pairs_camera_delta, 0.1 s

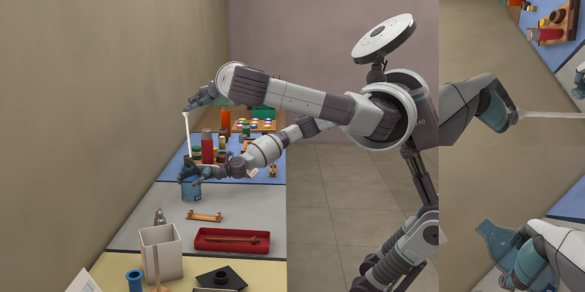R -146 164 1934, -66 46 -60, -73 -20 65, 74, tips 25 11 153, 32 105 154, 7 107 155. L -141 -165 1846, -82 57 -5, 24 27 -93, 0, tips 19 -43 152, 25 -69 155, 9 -56 79. Base. Camera 848, -3 -95 -31

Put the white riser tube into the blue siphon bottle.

R: position x=+0 y=+10 z=+4 rotation rx=-0.5 ry=+0.2 rz=-0.6 grip=-15 thumb thumb_x=-1 thumb_y=+40 thumb_z=-6 index index_x=-2 index_y=-26 index_z=-2 middle middle_x=-1 middle_y=-12 middle_z=-2 | L: position x=-3 y=+2 z=+2 rotation rx=+0.5 ry=+0.0 rz=+0.0 thumb thumb_x=+8 thumb_y=-34 thumb_z=-15 index index_x=+6 index_y=+34 index_z=-18 middle middle_x=+0 middle_y=+0 middle_z=+0 | base forward=+0 left=+0 turn_left=+0.0
